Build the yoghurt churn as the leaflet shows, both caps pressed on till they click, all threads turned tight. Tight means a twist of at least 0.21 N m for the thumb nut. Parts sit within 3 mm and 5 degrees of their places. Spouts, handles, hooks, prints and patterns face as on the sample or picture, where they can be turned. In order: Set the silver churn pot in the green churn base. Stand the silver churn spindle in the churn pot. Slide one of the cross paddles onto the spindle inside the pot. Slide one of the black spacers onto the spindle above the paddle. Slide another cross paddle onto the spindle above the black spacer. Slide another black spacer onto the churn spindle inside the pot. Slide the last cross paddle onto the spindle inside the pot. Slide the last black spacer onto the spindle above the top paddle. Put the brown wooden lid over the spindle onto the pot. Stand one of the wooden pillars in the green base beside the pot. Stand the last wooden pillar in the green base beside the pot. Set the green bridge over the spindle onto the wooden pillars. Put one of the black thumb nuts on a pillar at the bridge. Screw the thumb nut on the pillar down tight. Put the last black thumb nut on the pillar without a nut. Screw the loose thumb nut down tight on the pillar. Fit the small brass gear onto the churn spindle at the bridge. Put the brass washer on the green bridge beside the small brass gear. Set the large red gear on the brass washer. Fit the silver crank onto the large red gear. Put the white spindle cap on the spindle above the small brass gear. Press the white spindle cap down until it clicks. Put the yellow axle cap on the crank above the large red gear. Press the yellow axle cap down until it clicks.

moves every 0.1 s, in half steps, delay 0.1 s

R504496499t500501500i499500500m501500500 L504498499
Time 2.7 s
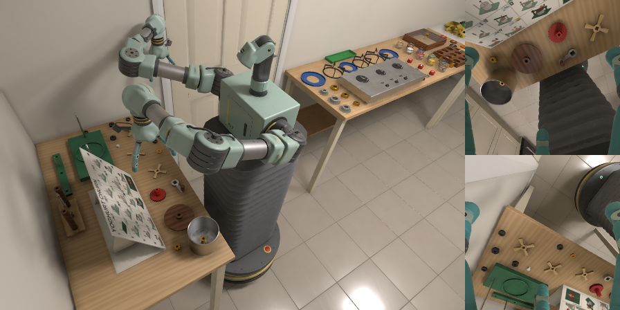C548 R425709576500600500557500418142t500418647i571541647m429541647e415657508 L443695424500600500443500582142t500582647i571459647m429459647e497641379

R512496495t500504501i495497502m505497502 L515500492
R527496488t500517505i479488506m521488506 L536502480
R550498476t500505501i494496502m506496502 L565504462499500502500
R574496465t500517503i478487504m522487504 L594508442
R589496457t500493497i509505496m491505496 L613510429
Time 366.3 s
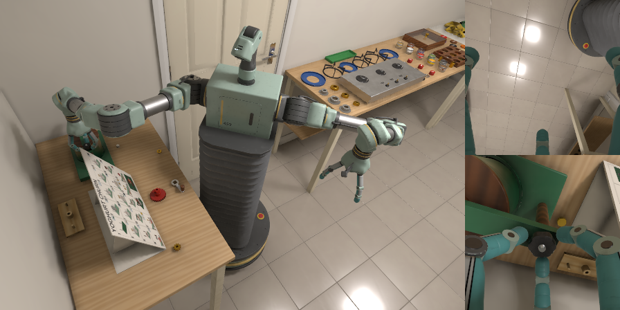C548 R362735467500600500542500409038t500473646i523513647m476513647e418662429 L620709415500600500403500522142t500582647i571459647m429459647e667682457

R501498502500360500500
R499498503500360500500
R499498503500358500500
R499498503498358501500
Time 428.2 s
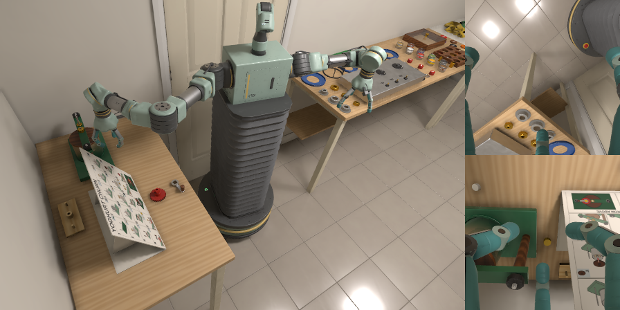C548 R391731468499600500503500400060t500462646i533519646m467519647e454669443 L662709537500600500407500464142t500582647i571459647m429459647e677682598

R605548433500514498500
R605548433500516500500
R603548433500516500500
R603550433500516500500
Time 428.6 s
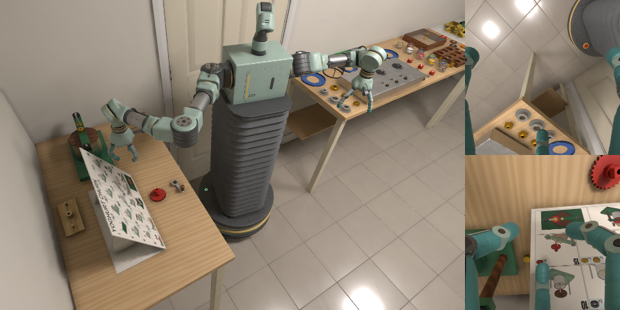C548 R408739457499600500495500400060t500462646i533519646m467519647e472678437 L662709537500600500407500464142t500582647i571459647m429459647e677682598

R603550433500516498500
R603548435500516498500
R596546438500514498500e608554509
R588542444498512498500e599546513
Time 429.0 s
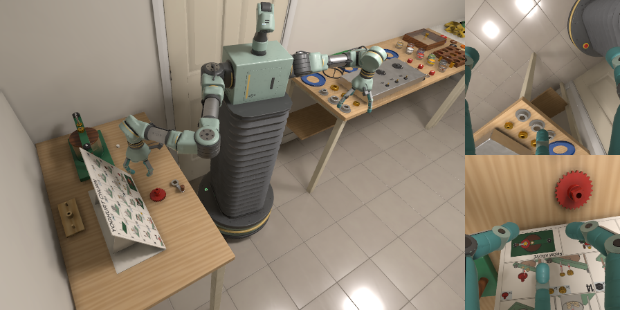C548 R425747446499600501486500401060t500462646i533519646m467519647e492688435 L663709537500600500407500464142t500582647i571459647m429459647e677682598

R573534453498510500500
R557526464
R533514480500504500500
R515506491
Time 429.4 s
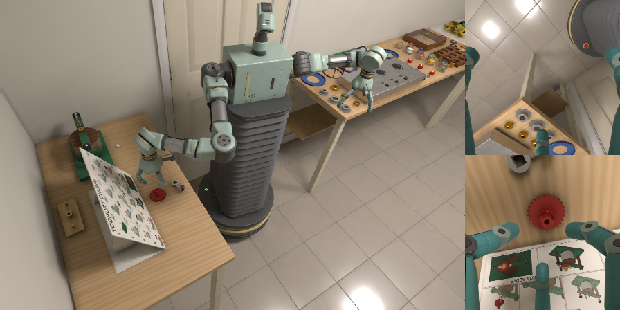C548 R437753438499600500481500402060t500462646i533519646m467519647e506695437 L663709537500600499407500465142t500582647i571459647m429459647e677682598

hold
hold
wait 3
R496498500
R494500498
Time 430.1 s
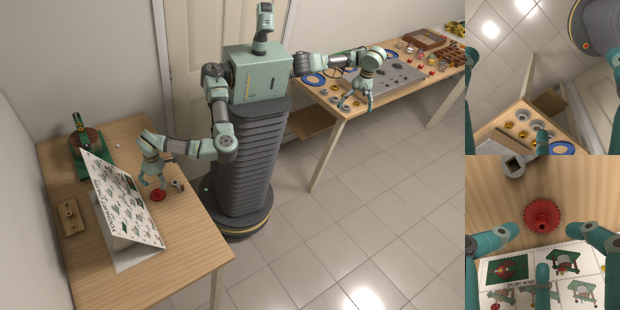C548 R438754437500600500480500402060t500462646i533519646m467519647e508696438 L663709537500600500407500464142t500582647i571459647m429459647e677682598

hold
R496500500
hold
hold
R498520504t500505500i496498500m504497500
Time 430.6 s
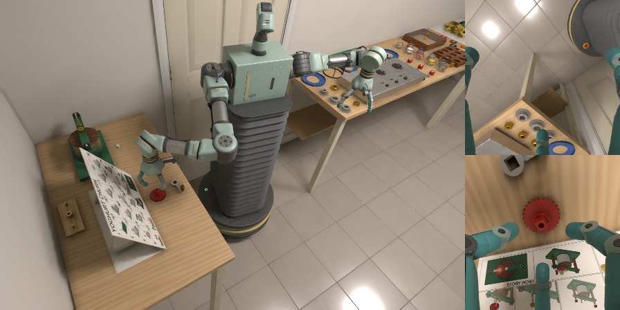C548 R438754437500600500480500402060t500462646i533519646m467519647e508697438 L663709537500600500407500464142t500582647i571459647m429459647e677682598

R496544504
R496572504i496498500
R494584502t500504500i496498500m504498500
R496580502t500504500i496498500m504498500
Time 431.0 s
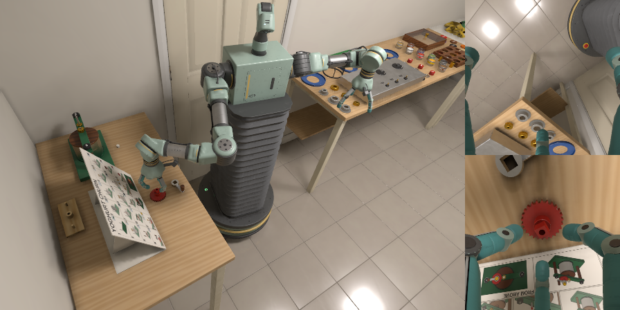C548 R438761437500600500480500402051t500467646i529517646m471517646e507702439 L663709537500600499407500464142t500582647i571459647m429459647e677682598

R498566504t500504500i496498500m504498500
R498544502t500504500i496498500m504498500
R498526502t500504500i496498500m504498500
R498512502t500504500i496498500m504498500
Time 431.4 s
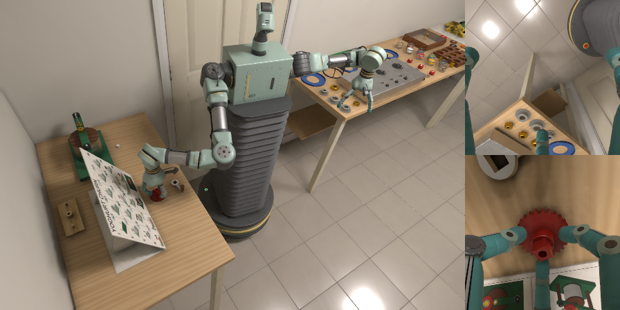C548 R437772437500600500480500402041t500472646i525515646m475514646e507713442 L663709537500600500407500464142t500582647i571459647m429459647e677682598

Rt500504500i496498500m504498500
Rt500504500i496498500m504498500
Rt500504500i496497500m504497500
Rt500504500i496497500m504497500
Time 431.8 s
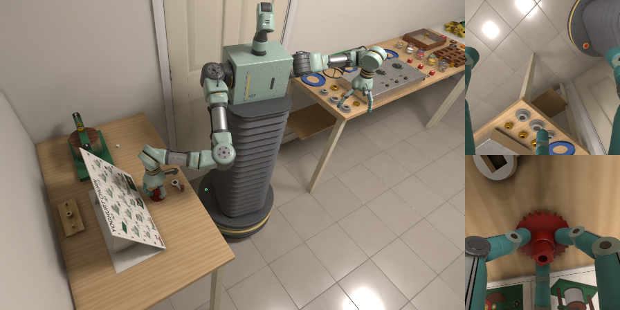C548 R437773437500600500480500402031t500477646i520512646m480512647e507714443 L663709537500600500407500464142t500582647i571459647m429459647e677682598

Rt500504500i496497500m504497500
Rt500504500i496498500m504498500
Rt500504500i501500500m504498500
Rt500502499i496498498m504498498
Rt500508496i488493494m512494494
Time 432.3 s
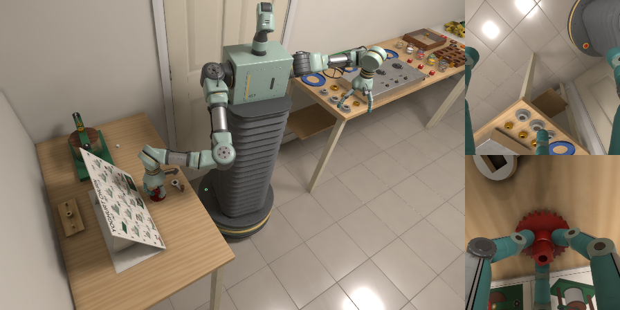C548 R437773437499600500480500402023t500481647i518510647m483509647e507714443 L663709537500600500407500464142t500582647i571459647m429459647e677682598

Rt500510495i484491492m515491492
Rm514492492
R498488502500498498500
R496470502500492498500
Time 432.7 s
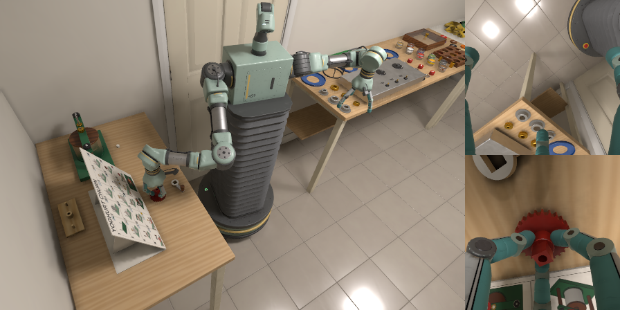C548 R437773437500600500480500402021t500482646i516509646m485508646e507714443 L663709537500600500407500464142t500582647i571459647m429459647e677682598

R489450507500480498500
R477436516500462500500m513493493
R458430529500444500500t500511495i485492492m514493492
R439432544500430500500t500512494i483491491m516492491e440414470
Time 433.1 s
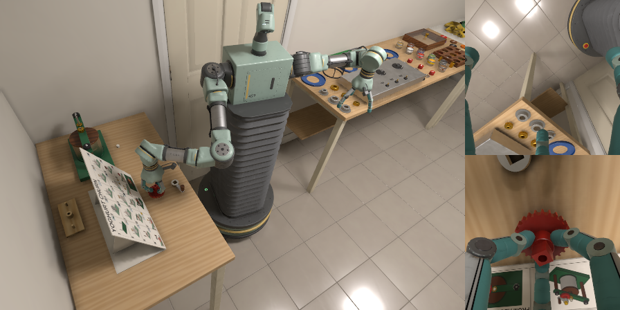C548 R436766438500600500493500400021t500482646i516509646m485508646e506708441 L663709537500600500407500464142t500582647i571459647m429459647e677682598

R420436557500422500500t500514493i481490489m518490489e418410472
R409438566500418500500i480489489m519490489
R405438570500416500500t500514493
R405438570500414500500
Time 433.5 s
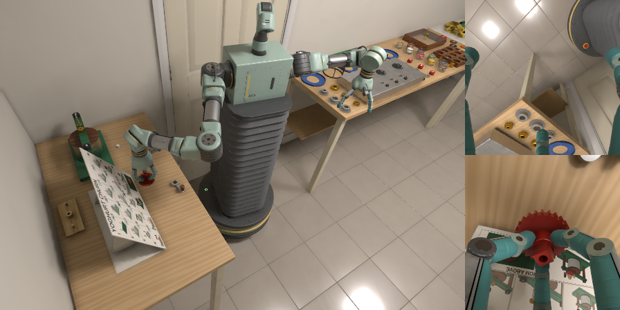C548 R423755447500600500535500406020t500482646i516509646m485508646e494694436 L663709537500600500407500464142t500582647i571459647m429459647e677682598

R405436570500412500500
R405436570500412500500
R405436570500414500500
R405436570500414500500
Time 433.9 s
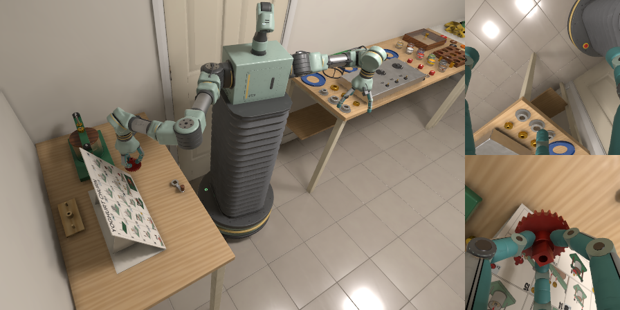C548 R408746458500600500575500434020t500482646i516509646m485508646e475679436 L662709537500600500407500464142t500582647i571459647m429459647e677682598

R405436570500414500500
R405436570500414502500
R405436570500414502500
R405436570500414502500
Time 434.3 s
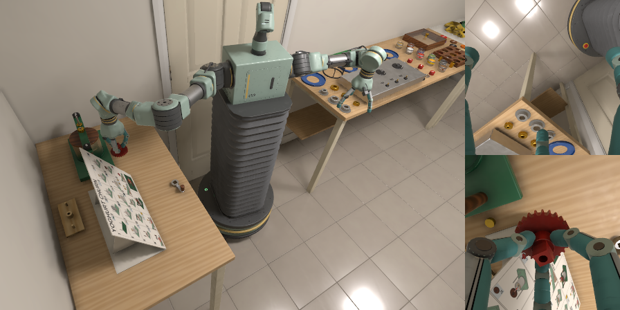C548 R392736469500600500597500476020t500482646i516509646m485508646e457665442 L662709537500600500407500464142t500582647i571459647m429459647e677682598

R407436570500414500500
R407436570500414500500
R407436570500414500500
R405436572500414502500
